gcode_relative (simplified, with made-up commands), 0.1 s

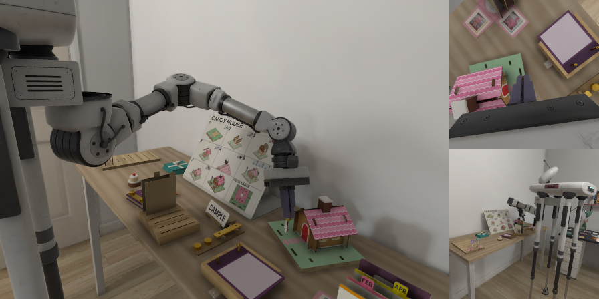R 688 -227 942, -13 -39 -91, -96 29 1, 2. Base. Camera 206 -673 1301, 50 82 -29, 86 -51 4

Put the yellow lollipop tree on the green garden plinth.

G91 G1 X6.5 Y-19.4 Z-6.8 A0.0 B0.0 C0.0 S0.0
